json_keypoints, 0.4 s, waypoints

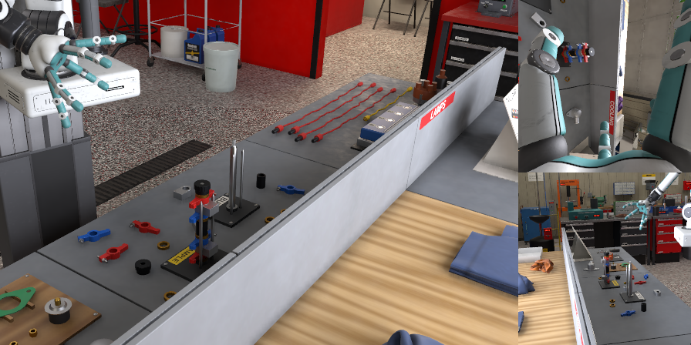R 434 -56 1254, 63 58 -52, 77 -55 33, 158, tips 0 -89 147, 113 -37 129, 52 72 147, -52 72 147, -113 -37 129. Camera 1576 -612 1670, -66 60 -44, 65 75 5
{"arm": {"points": [358.8, -125.6, 1316.4, 365.6, -7.7, 1225.0, 503.0, -104.9, 1283.0], "thumb": [0.0, -89.0, 146.7], "index": [112.7, -36.7, 129.3], "middle": [52.2, 71.9, 146.8], "ring": [-52.2, 71.9, 146.8], "little": [-112.7, -36.7, 129.3]}}

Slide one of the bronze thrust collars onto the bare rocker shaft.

{"arm": {"points": [399.8, -80.8, 1297.9, 390.3, 32.5, 1212.8, 523.8, -26.8, 1254.5], "thumb": [0.0, -73.8, 146.8], "index": [113.1, -37.0, 129.2], "middle": [42.5, 58.7, 147.0], "ring": [-42.5, 58.7, 147.0], "little": [-113.1, -37.0, 129.2]}}
